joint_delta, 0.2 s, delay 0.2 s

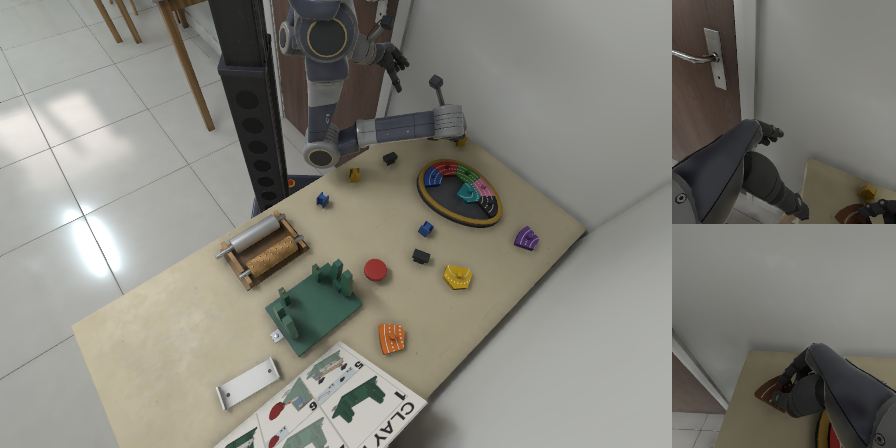R joints -5 4 9 104 41 -83 -12, 415 -68 871, -22 50 -84, 92 40 0, 3, tips 16 34 125, 16 60 126, 6 44 71, -10 40 63, -21 39 57. L joints 2 -16 -71 120 -76 -104 131, 309 61 947, 70 -19 -69, -26 -96 0, 96, tips 15 12 123, 21 -106 124, 4 -106 125, -13 -107 122, -28 -104 102. Torso joints 610. Base. Camera 82 -778 1522, 5 50 -87, 100 0 5

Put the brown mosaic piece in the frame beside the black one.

R502436503581431584640497t500503499i501497499m500500500r500500500l500500500 L501501500500501500500500t500500500i500500500m500500500 B500500500
